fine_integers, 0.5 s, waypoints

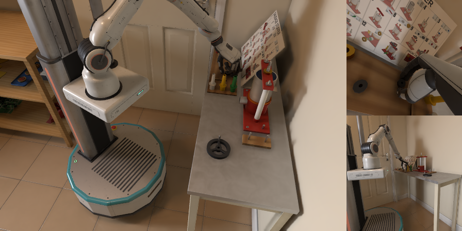R 433 577 770, 0 0 -100, 97 25 0, 37, tips 21 37 176, 33 96 178, 9 96 178, -14 57 94, -31 56 85. Base. Camera 840 -543 1594, -40 57 -71, 82 57 -1
43309,57677,77045,-19183,-24868,-36,3725,2111,3721,17649,3337,9581,17787,864,9573,17810,-1434,5701,9388,-3058,5560,8481,0,0,0

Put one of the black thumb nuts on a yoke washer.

43310,57694,77076,-19182,-24872,-40,2101,2125,4547,17649,3337,8788,17789,862,8583,17812,-1445,5711,9396,-3005,5622,8471,1,2,0
